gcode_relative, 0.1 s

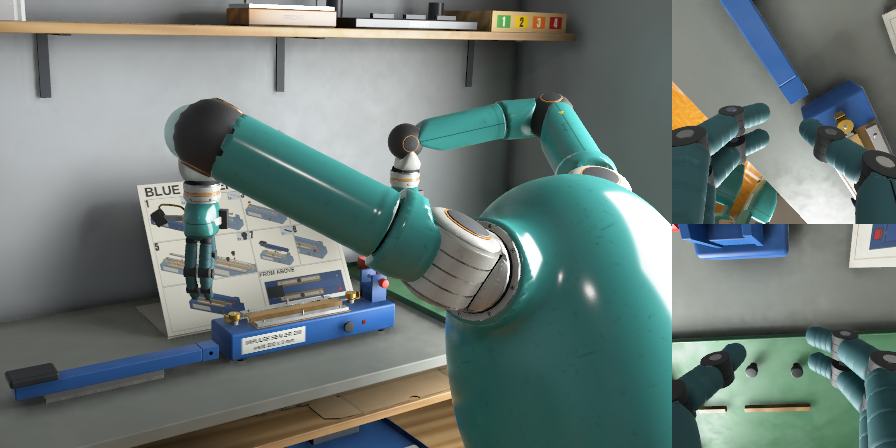R 461 -254 121, -2 0 -100, 95 -31 -2, 47, tips 0 -39 146, 12 25 147, -12 27 147. L 534 216 151, 0 -1 -100, 58 -81 0, 23, tips 0 21 145, 12 -19 147, -12 -19 147. Base. Camera -426 1056 578, 61 -75 -24, -77 -63 2

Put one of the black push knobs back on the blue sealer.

T1 G91 G1 X-2.6 Y-16.0 Z-13.3 A0.0 B-0.4 C-0.1 S32.9
T1 M100 (thumb) 0.0 2.7 0.0
T1 M100 (index) 0.0 -2.3 0.0
T1 M100 (middle) 0.0 -3.6 0.0
T2 G91 G1 X0.0 Y0.0 Z0.0 A0.0 B0.0 C0.0 S22.8
